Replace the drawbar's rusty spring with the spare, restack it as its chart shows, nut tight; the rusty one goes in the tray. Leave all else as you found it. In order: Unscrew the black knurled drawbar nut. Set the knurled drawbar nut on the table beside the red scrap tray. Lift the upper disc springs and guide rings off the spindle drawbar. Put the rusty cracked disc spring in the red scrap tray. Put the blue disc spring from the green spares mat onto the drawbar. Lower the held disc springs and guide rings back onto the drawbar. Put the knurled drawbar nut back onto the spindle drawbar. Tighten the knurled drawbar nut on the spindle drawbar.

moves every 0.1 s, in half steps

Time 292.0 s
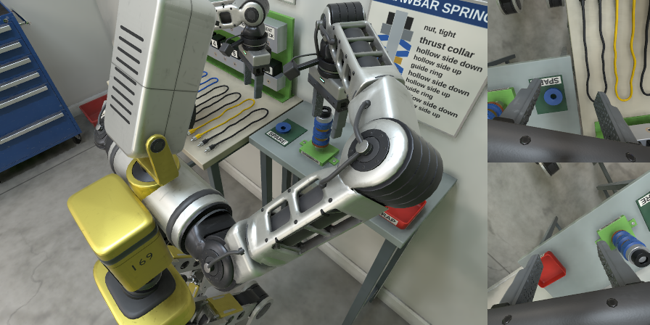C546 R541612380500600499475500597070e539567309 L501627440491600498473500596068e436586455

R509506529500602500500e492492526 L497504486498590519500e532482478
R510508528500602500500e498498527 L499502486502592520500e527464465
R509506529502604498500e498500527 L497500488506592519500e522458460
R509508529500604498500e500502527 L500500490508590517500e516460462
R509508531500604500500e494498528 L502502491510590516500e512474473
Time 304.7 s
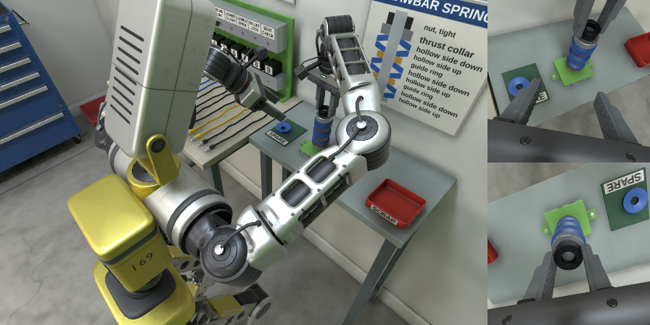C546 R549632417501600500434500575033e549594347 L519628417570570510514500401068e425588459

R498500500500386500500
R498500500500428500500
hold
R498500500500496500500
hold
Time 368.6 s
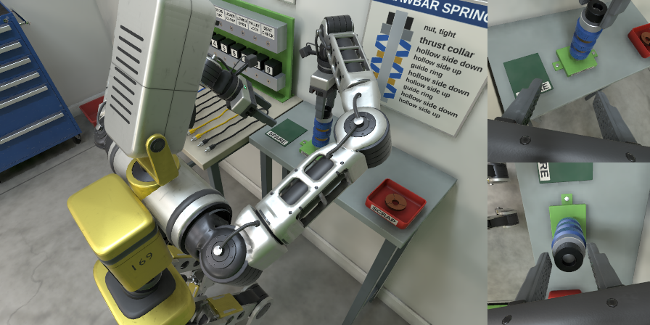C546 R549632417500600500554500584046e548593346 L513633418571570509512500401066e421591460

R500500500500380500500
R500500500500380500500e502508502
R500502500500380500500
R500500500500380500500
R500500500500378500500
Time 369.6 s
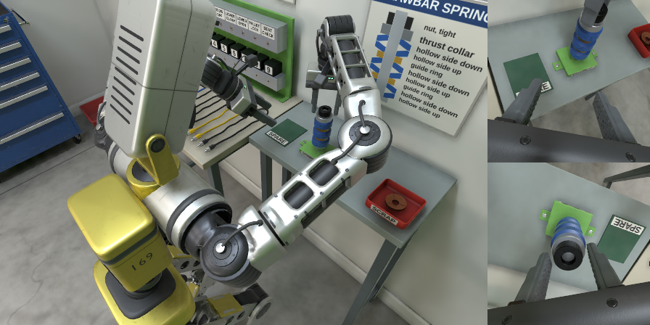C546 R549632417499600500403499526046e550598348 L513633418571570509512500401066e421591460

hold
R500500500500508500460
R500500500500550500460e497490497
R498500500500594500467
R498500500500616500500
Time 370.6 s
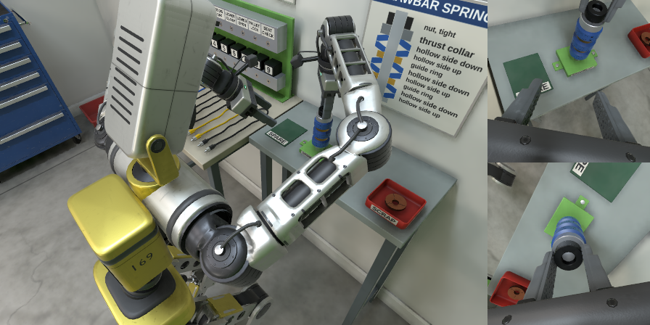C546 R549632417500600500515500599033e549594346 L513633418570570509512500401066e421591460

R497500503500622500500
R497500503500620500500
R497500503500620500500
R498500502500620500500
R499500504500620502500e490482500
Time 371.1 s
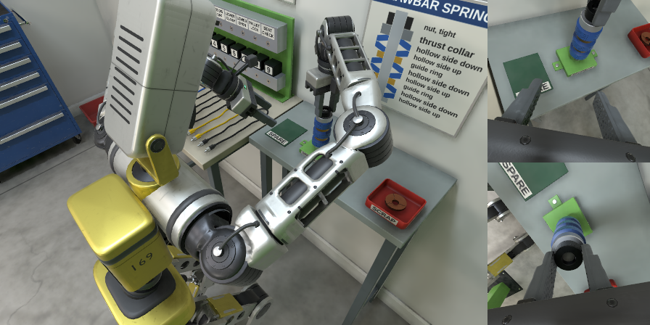C546 R549632416500600500595500530033e547591346 L513633417570570509512500401066e421591460

R499500504500620502500
R499500504500622500500
R499500504500622500500
R499500504500620500500
R501500504500620500500
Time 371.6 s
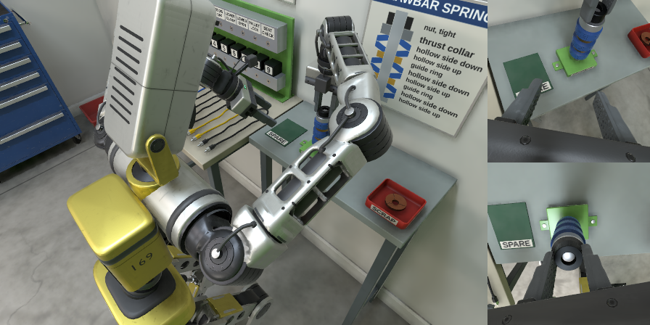C546 R549632416500600500569500428033e545587345 L513633417570570509512500401066e421591460

R501500504500622500500
R501500504500622500500e485480499
R501500504500620500500
R500500502500620498500
R500500502500622498500
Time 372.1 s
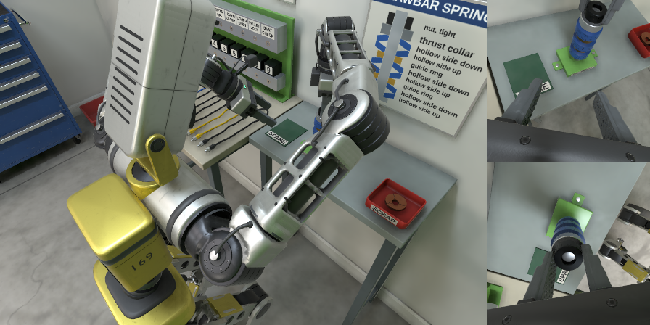C546 R549632417499600500466500406033e542582345 L513633418571570509512500401066e421591460

R500500502500622500500
R500500502500620500500
R500500502500612500500
R500500500500572500500
hold
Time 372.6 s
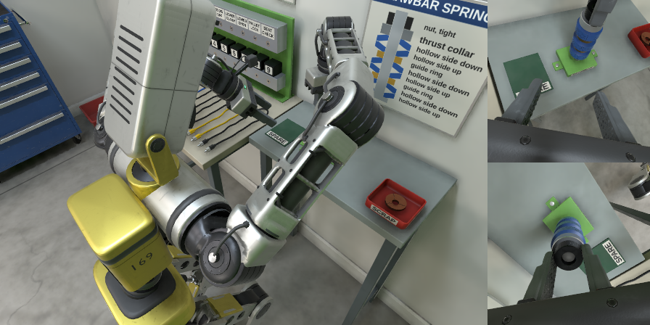C546 R549633417500600500403500475033e539579345 L513633418570570509512500401066e421591460

R500500500500504500500
hold
R500500500500492500513
R500500500500450500500e502502502
R500500500500406500500
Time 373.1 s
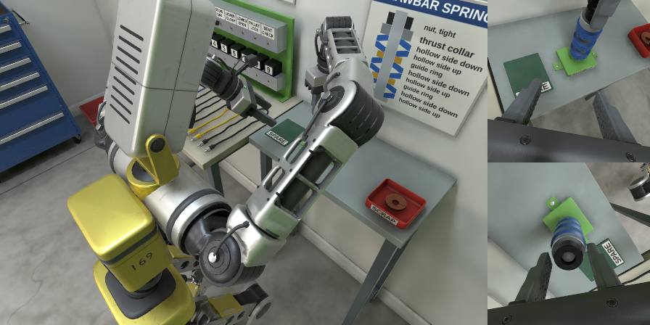C546 R549632417500600500407500463046e539579345 L513633418571570509512500401066e421591460

R500500500500384500500
R500500500500380500500
R500500500500380500500
R500500500500378500500
R502500500500378500500
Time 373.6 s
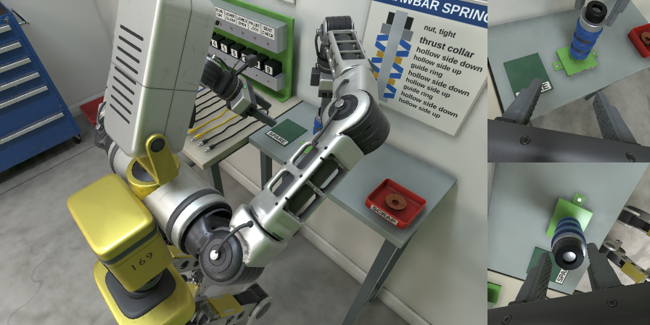C546 R549632417500600500490500400046e543584345 L513633418570570509512500401066e421591460

R502500500502380500500
R500500500502380500500
R498500500500378500500e504510501
R500502500500378498500
R500500500500380500500
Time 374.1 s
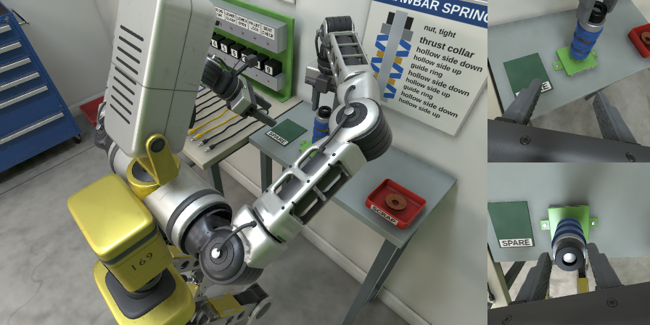C546 R549633417500600500585500448046e545587345 L513633418570570509512500401066e421591460

R500500500500380500500
R500500500500380500500
R500500500500378500500
R500500500500378500500
R500500500500380500500
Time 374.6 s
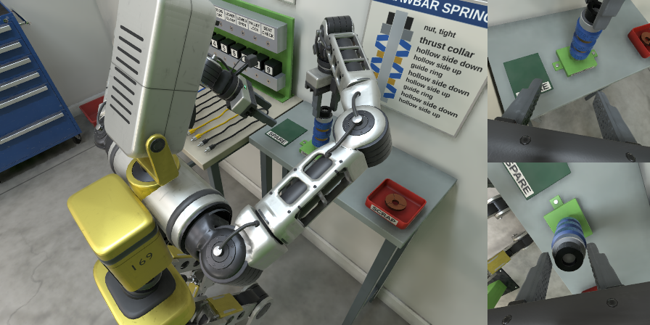C546 R549632417500600500585500553046e548592346 L513633418571570509512500401066e421591460

R500500500500380500500e502508502
R500500500500380500500
R500500500500378500500
R500500500500378500500
R500502500500380500500
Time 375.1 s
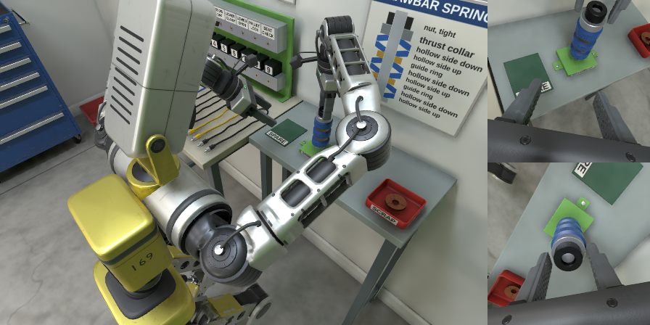C546 R549632417500600500489500599046e549595347 L513633418571570509512500401066e421591460

R500500500500380500500
R500500500500378500500
R500500500500378500500e501502504
R500500500500388500500
R500500500500430500500
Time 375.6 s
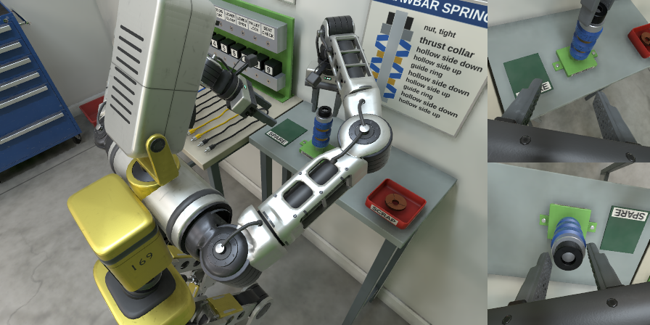C546 R549632417500600500407500536046e549597347 L513633418571570509512500401066e421591460

R500502500500474500500
hold
hold
R500500500500548500460
R500500500500598500460
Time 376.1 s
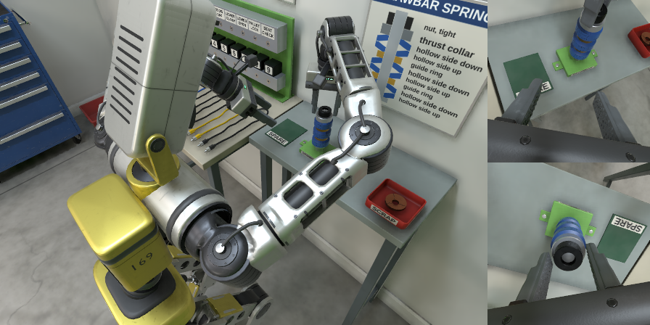C546 R549633417500600500407500538034e550597347 L513633418570570509512500401066e421591460

R498500500500618500467
R498500500500620500500
R498500500500620500500
R498500500500620500500
R498500502500620500500e494484499
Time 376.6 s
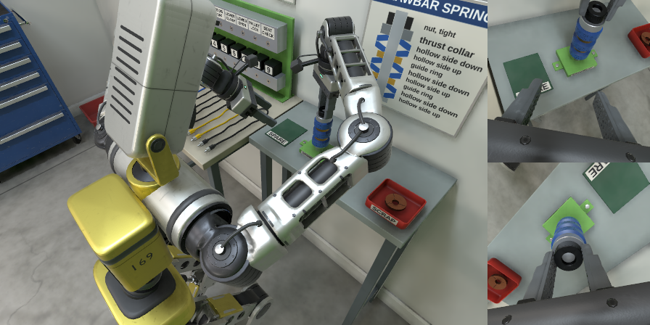C546 R549633417500600500491500600033e549595346 L513633418570570509512500401066e421591460

R498500502500620500500
R498500502500618500500
R498500502500618500500
R498500502500620502500
R498500502500620502500
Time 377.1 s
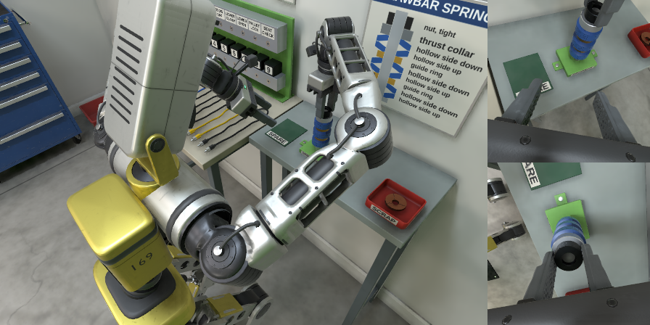C546 R549633416500600500585500553033e548592346 L513633417570570509512500401066e421591460

R498500502500620502500e490482500
R499500504500620500500
R499500504500620500500
R499500504500620500500
R499500504500622500500
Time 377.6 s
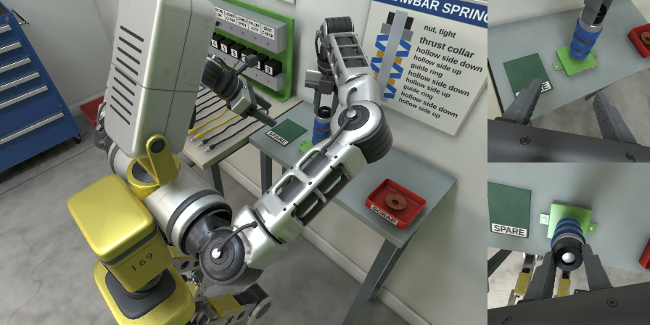C546 R549633416500600499586500449033e546588345 L513633417570570509512500401066e421591460

R501500504502622500500
R501500504502622500500
R500500502500622500500e487480499
R498500502500622500500
R498498502500622500500
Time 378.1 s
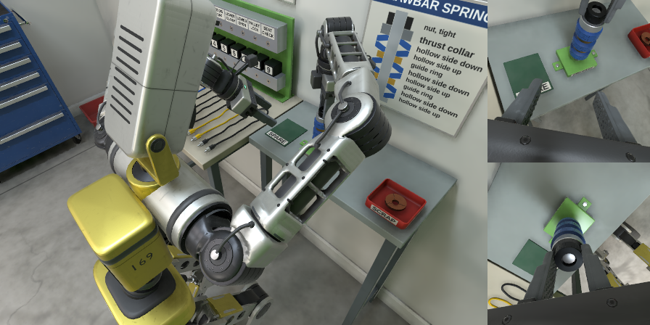C546 R549633417500600500494500400032e543584345 L513633418571570509512500401066e421591460

R498498502500622500500
R498500502500624500500
R498500502500624500500
R498500502500616500500
R500498500500576500500e486484501
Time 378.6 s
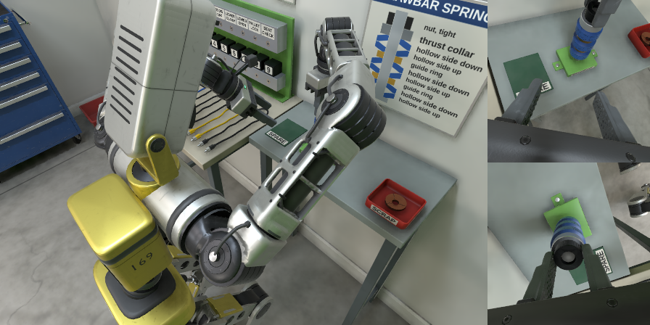C546 R549633417500600500409500458034e540580345 L513633418570570509512500401066e421591460

R500498498500532500500
hold
hold
R500498500500454500514
R500498500500408500500
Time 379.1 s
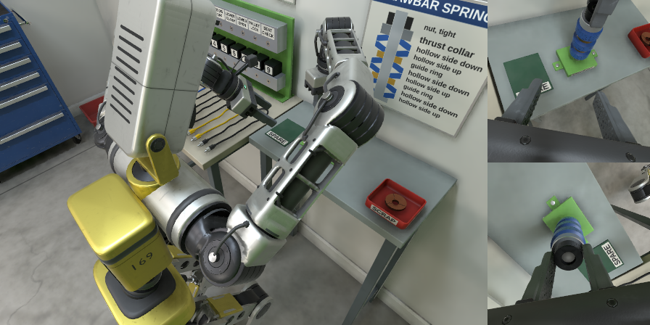C546 R549633417500600500408500460046e539579345 L513633418570570509512500401066e421591460

R502500500500390500500
R502502500500390500500
R500502500500390500500
R498500500500390500500
R500500500500390500500
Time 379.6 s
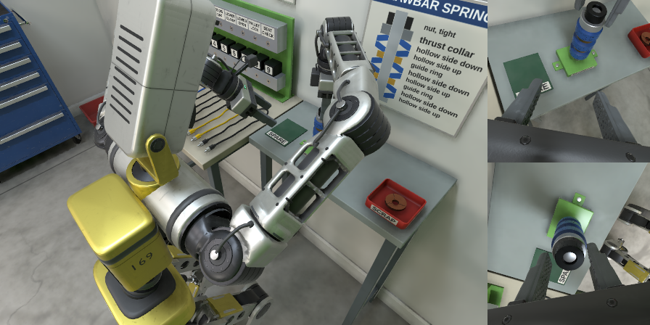C546 R549633417500600500486500401046e543584345 L513633418570570509512500401066e421591460

R500500500500390500500
R500500500500388500500e506510501
R500500500500396500500
R500500500500434500500
hold
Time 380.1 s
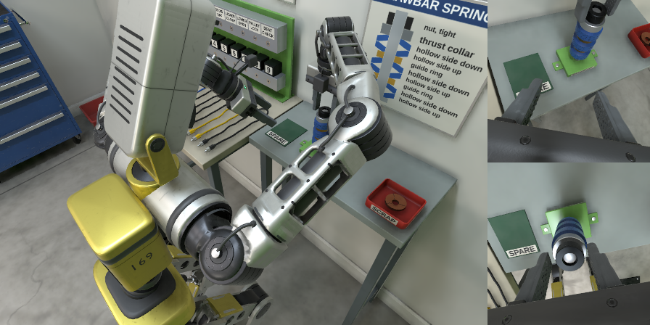C546 R549633417500600500568500427046e545587346 L513633418571570509512500401066e421591460

hold
hold
R500500500500538500460
R500500500500574500460
R498500500500588500466
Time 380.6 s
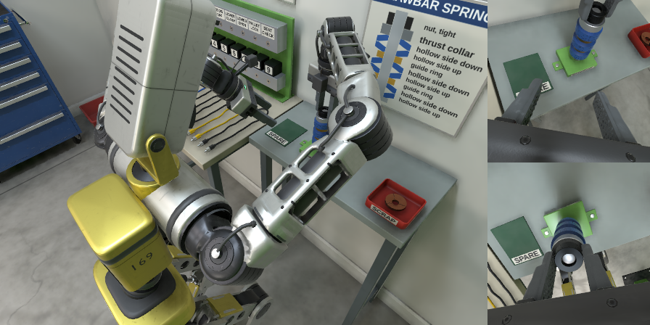C546 R549633417500600500549500413034e545586345 L513633418570570509512500401066e421591460

R498500500500590500500
R498500502500592500500
R498500502500588500500
R498500502500558500500
hold
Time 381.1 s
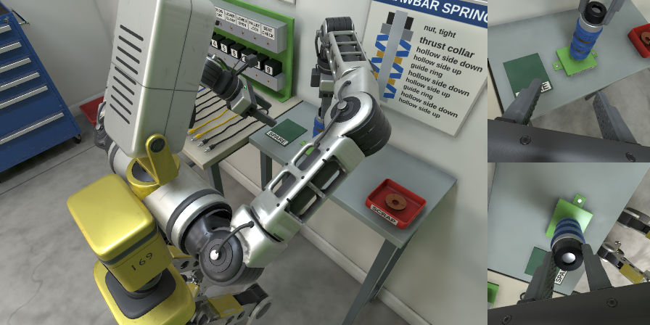C546 R549633417500600500479500402033e543584345 L513633418571570509512500401066e421591460

hold
hold
R500500502500546500500e490488500
R500500502500592500500
R500500502500614500500
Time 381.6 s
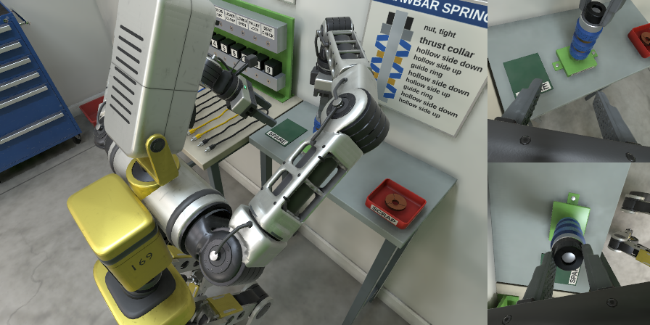C546 R549633417500600500449500414034e542582345 L513633418571570509512500401066e421591460

R500500502500608500500
R500500502500568500500
R500500500500528500500
hold
hold
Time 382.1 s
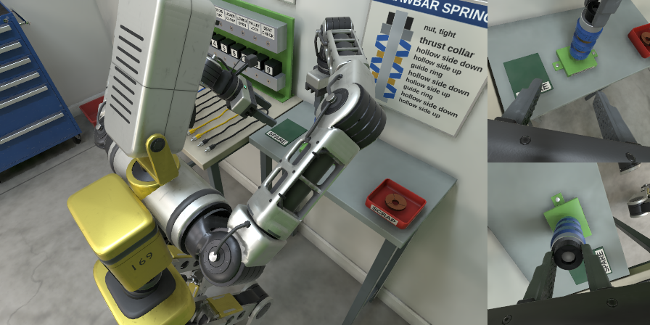C546 R549633417500600500414500449033e540580345 L513633418570570509512500401066e421591460

R502500500500544500500
R502500500500578500500
R500500500500560500500
hold
R500500500500508500500
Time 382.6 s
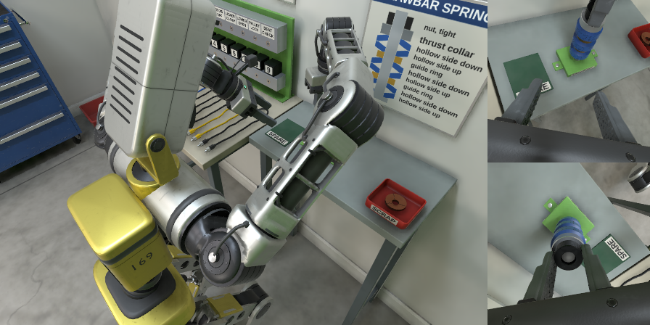C546 R549633417500600500402500482033e539578345 L513633418570570509512500401066e421591460

hold
R500500500500506500528
hold
hold
hold
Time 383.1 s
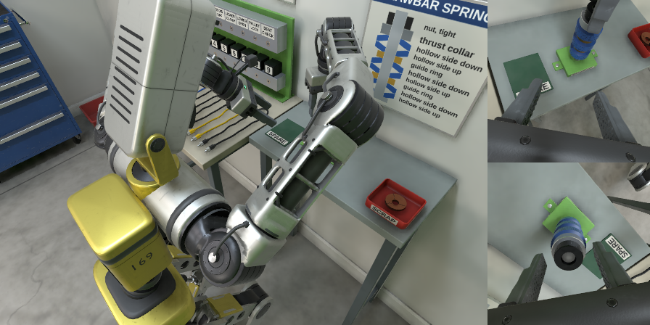C546 R549633417500600500401500484061e539578345 L513633418570570509512500401066e421591460

R500494500
R499472496
R497448488500496500540
R497442460500488500540
R496454429500480500531
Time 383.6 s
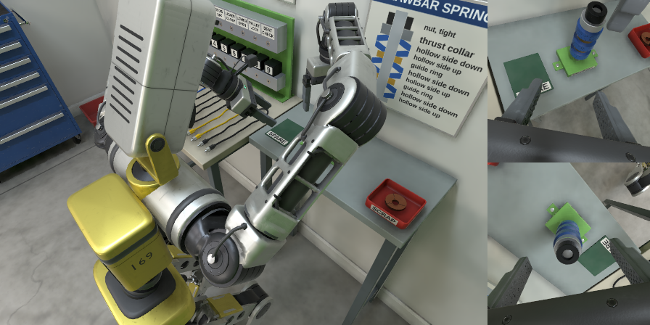C546 R549623411500600500402500479101e538575342 L513633418571570509512500401066e421591460

R495468407500476500500
R495478403500476500500e515474402
R495484413498478500500
R494488430498480500500
R497494460
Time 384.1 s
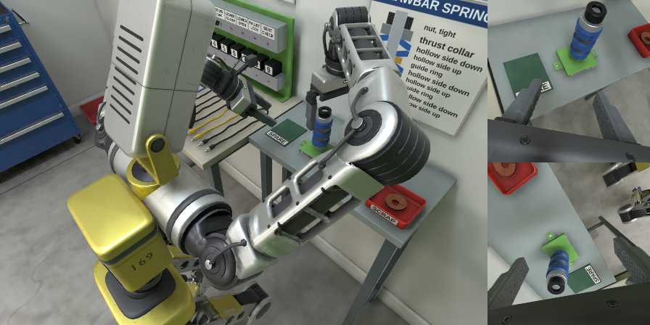C546 R547618389500600501408500460110e542569319 L513633418571570509512500401066e421591460

hold
hold
R500500500
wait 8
R500500500500498500500
hold
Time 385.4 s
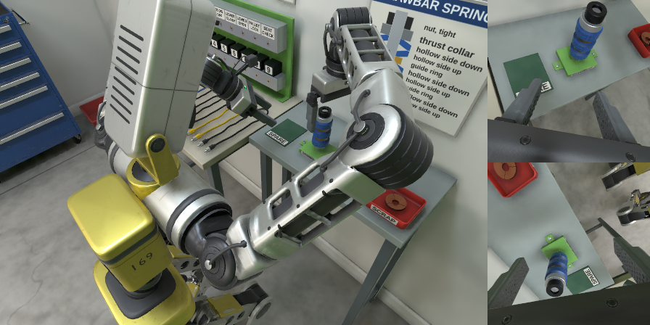C546 R547618389500600500409500460110e542569317 L513633418571570509512500401066e421591460

hold
hold
hold
hold
hold
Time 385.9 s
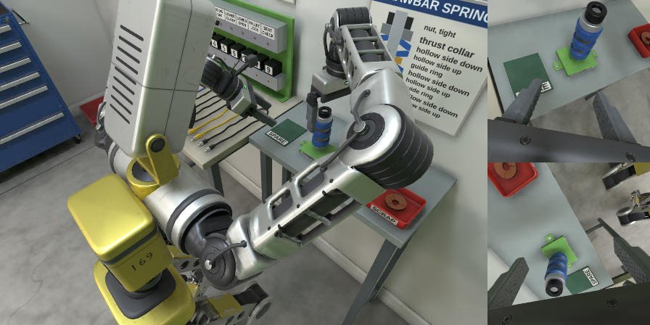C546 R547618389500600500409500459110e542569317 L513633418570570509512500401066e421591460

done
